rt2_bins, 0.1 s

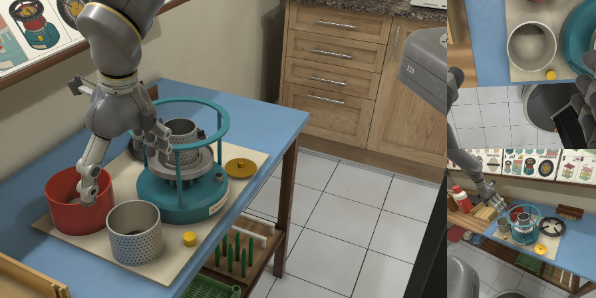R 634 -130 239, 8 -13 -99, -72 -69 3, 136, tips 0 -81 176, 30 78 178, 0 78 178, -30 79 178. Base. Camera 607 543 716, -19 -81 -56, -97 23 0

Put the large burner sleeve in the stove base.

0 129 130 114 127 125 120 27 128 128 128 128 128 128 128 128 128 128 128 128 128 128 128
